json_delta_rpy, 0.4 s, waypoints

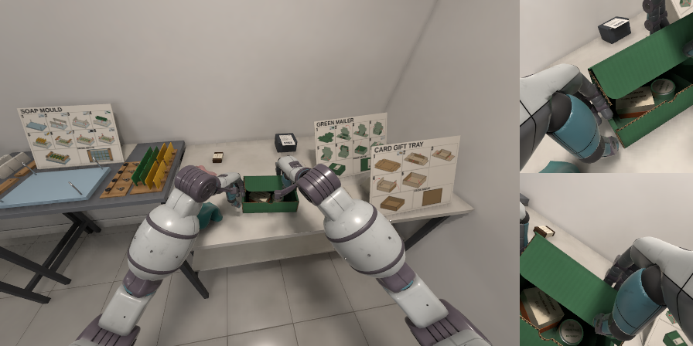R 709 -51 933, 37 9 -92, 89 24 38, 42, tips 21 27 152, 29 90 153, 6 90 153. L 654 120 871, 5 -23 -97, -99 8 -7, 31, tips 22 -32 153, 30 -84 155, 5 -84 154. Base. Head 4 42. Camera 210 5 1408, 75 5 -66, 7 -100 0

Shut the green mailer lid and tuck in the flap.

{"right": {"position": {"x": 4.4, "y": 0.5, "z": -17.9}, "rotation": {"roll": 0.7, "pitch": -3.3, "yaw": 0.4}, "grip": 0.33, "thumb": {"thumb_x": -0.1, "thumb_y": 1.8, "thumb_z": 0.1}, "index": {"index_x": 0.0, "index_y": -1.9, "index_z": 1.0}, "middle": {"middle_x": 0.0, "middle_y": -0.1, "middle_z": 0.0}}, "left": {"position": {"x": 2.0, "y": 0.2, "z": -23.3}, "rotation": {"roll": 1.1, "pitch": 2.9, "yaw": 0.1}, "grip": 0.32, "thumb": {"thumb_x": 0.0, "thumb_y": 0.2, "thumb_z": 0.0}, "index": {"index_x": -0.9, "index_y": -11.9, "index_z": 2.2}, "middle": {"middle_x": 0.0, "middle_y": 0.1, "middle_z": 0.0}}, "base": {"forward": 0.2, "left": 0.5, "turn_left": 0.0}}
